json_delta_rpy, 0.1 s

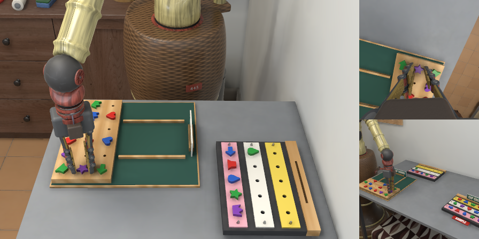R 545 -452 46, 0 0 -100, -4 -100 0, 28. Base. Camera 1393 -511 871, -72 28 -64, 35 94 1

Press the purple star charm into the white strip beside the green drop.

{"arm": {"grip": 0.15}}
